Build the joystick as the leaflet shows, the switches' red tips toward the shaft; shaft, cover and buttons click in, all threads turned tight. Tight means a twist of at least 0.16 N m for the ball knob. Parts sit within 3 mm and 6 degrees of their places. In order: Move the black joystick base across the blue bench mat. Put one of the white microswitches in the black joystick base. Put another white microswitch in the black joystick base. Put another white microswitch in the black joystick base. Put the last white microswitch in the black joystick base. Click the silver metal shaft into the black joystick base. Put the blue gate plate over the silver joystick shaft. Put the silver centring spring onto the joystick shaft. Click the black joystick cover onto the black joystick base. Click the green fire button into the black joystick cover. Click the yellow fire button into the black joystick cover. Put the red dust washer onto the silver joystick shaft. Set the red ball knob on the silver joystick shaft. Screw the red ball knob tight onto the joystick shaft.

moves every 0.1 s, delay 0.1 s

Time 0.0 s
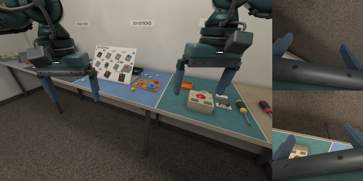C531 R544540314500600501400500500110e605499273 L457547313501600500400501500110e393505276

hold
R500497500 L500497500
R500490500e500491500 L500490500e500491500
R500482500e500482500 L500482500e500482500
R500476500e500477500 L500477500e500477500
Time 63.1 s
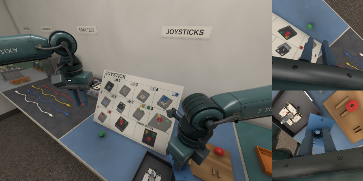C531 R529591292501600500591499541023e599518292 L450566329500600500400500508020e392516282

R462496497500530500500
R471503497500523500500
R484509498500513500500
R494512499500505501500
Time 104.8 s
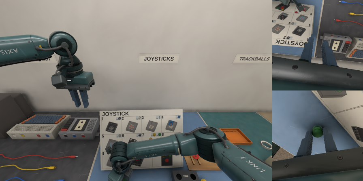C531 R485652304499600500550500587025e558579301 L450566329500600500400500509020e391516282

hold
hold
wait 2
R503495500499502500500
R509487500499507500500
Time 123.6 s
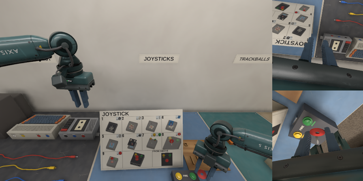C531 R565631298482593469583497444033e626563263 L450566329500600500400500508020e391516282

R477500481494481506500
R487508489496489503500
R495511495
R499508499499499501500
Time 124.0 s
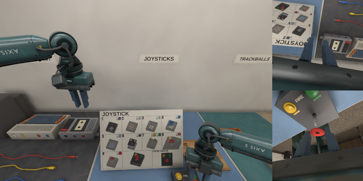C531 R557632291485589458594499465033e622567268 L450566329500600500400500509020e391516282

hold
R500501500
hold
hold
R501505501501500505500
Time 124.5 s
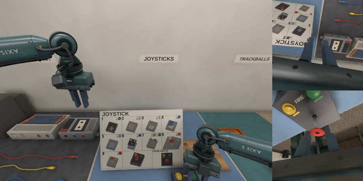C531 R557633291484589457594500466033e622568268 L450566329500600500400500509020e391516282

R500510502502500510500
R500511501502500511500
R500511501501500509500
R500513501501500505500
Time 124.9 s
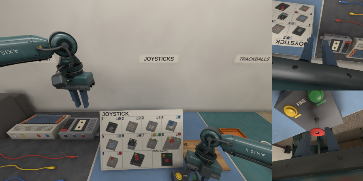C531 R557637291473587459593513466033e624568264 L450566329500600500400500509020e391516282

R500516500
R501517500
R501514500
R502510499
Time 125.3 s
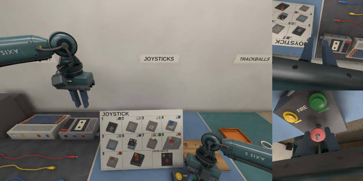C531 R557642291470586459593516466033e623570264 L450566329500600500400500508020e392516282

R503506499
hold
hold
R502502500504500498500
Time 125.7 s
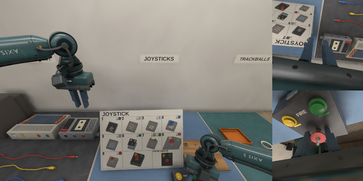C531 R557644291470586459593516466032e623571264 L450566329500600500400500508020e392516282

R502502500509500495500
R501501501513500493500
R501501501515500492500
R500500501513500494500
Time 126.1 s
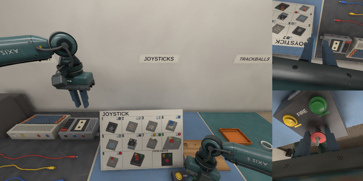C531 R557644292475592469593514468032e624569262 L450566329500600500400500508020e392516282

R500499500509500496500
R500500500e501496501
R499501500501500499509
hold
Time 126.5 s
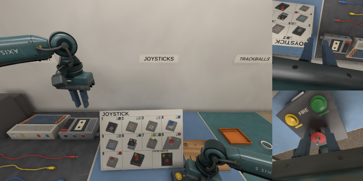C531 R557644292482597483594512469032e626567261 L450566329500600500400500508020e391516282

hold
hold
R500500500
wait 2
R500490500
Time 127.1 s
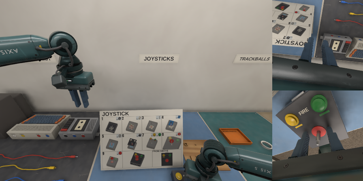C531 R557644292482597483594512469041e625568261 L450566329500600500400500509020e391516282

R502479501500498500500
R508468505501493500500
R518464511501485499505
R533475522503471498500
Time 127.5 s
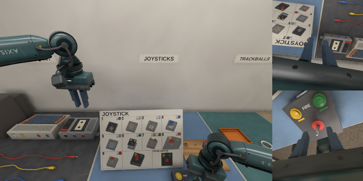C531 R559634293483597483596512476041e627564260 L450566329500600500400500509020e391516282

R547492532505458497500
R553502538506452498500
R553505540506450499500
R549505544506450500500
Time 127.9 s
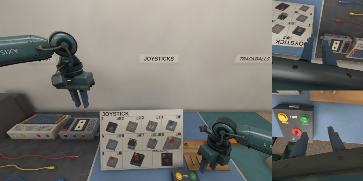C531 R581631309499599484589508544046e628560261 L450566329500600500400500509020e391516282

R545506548507450501500
R540506552507450502500e494498514
R536506554506451502500
R530506553505454503500
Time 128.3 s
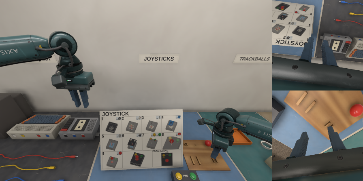C531 R597632327504600493546504589046e626560264 L450566329500600500400500509020e391516282

R525508547504459504500
R520511539504467503500
R515514530503475502500
R509516518502485501500
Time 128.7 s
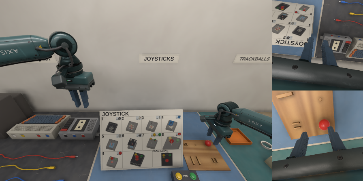C531 R608637347501600499490501599046e619563275 L450566329500600500400500509020e391516282

R503515508501493501500
R501509502
R500503501
hold
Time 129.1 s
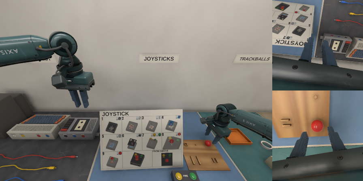C531 R609641349500600500483500599046e617565277 L450566329500600500400500508020e391516282

hold
R500508499500499500500
R501517499
R501524499
